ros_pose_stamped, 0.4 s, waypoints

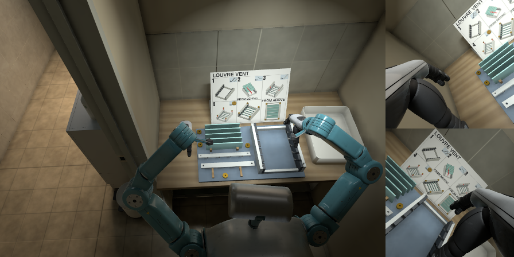R 530 -236 283, 0 0 -100, 100 0 0, 96, tips 15 -12 123, 21 106 124, 4 106 125. L 516 204 342, 0 0 -100, -100 0 0, 96, tips 15 12 123, 21 -106 124, 4 -106 125. Base. Camera -37 213 1216, 57 -3 -82, -11 -99 -4
right_pose: {position: {x: 0.5300, y: -0.2358, z: 0.2830}, orientation: {x: -0.707, y: -0.707, z: -0.001, w: 0.001}}
right_gripper: {position: 0.0960}
right_thumb: {thumb_x: 0.0150, thumb_y: -0.0120, thumb_z: 0.1231}
right_index: {index_x: 0.0212, index_y: 0.1056, index_z: 0.1243}
right_middle: {middle_x: 0.0040, middle_y: 0.1063, middle_z: 0.1253}
left_pose: {position: {x: 0.5157, y: 0.2042, z: 0.3420}, orientation: {x: -0.707, y: 0.707, z: 0.001, w: 0.001}}
left_gripper: {position: 0.0960}
left_thumb: {thumb_x: 0.0152, thumb_y: 0.0120, thumb_z: 0.1231}
left_index: {index_x: 0.0212, index_y: -0.1057, index_z: 0.1242}
left_middle: {middle_x: 0.0041, middle_y: -0.1062, middle_z: 0.1253}
base: {forward: 0.0000, left: 0.0000, turn_left: 0.000}

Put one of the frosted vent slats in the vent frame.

right_pose: {position: {x: 0.5296, y: -0.2326, z: 0.2838}, orientation: {x: -0.707, y: -0.707, z: 0.000, w: 0.000}}
left_pose: {position: {x: 0.5153, y: 0.2075, z: 0.3415}, orientation: {x: -0.707, y: 0.707, z: 0.000, w: 0.000}}
base: {forward: -0.0046, left: 0.0787, turn_left: -0.035}
